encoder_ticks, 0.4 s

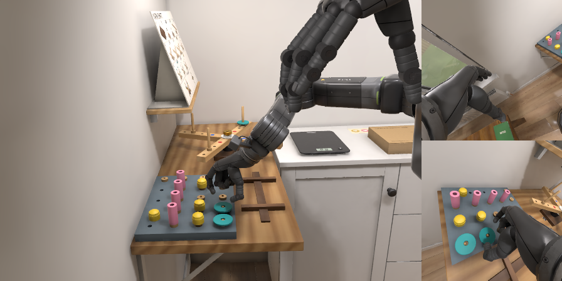R joints 90 37 -95 108 -135 87 -60, 535 -142 62, 16 20 -97, 77 -64 0, 36, tips 15 12 112, 15 82 114, 6 43 74, -10 41 66, -21 39 60. L joints 10 127 32 103 120 -80 30, 366 330 442, 0 0 -100, -100 0 0, 96, tips 15 12 123, 21 -106 124, 4 -106 125, -13 -107 122, -28 -104 102. Torso joints 265. Base. Camera 472 685 526, 10 -93 -34, -100 -8 -5
3068,2470,964,3282,513,3037,1367,36,15,12,112,15,82,114,6,43,74,-10,41,66,-21,39,60,2167,3496,2413,3216,3416,1137,2387,96,15,12,123,21,-106,124,4,-106,125,-13,-107,122,-28,-104,102,265,0,0,2048

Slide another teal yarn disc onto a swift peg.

3042,2465,949,3273,484,3020,1382,37,16,12,113,15,83,114,6,43,74,-10,41,65,-21,39,60,2167,3496,2413,3216,3416,1137,2387,96,15,12,123,21,-106,124,4,-106,125,-13,-107,122,-28,-104,102,265,0,0,2048
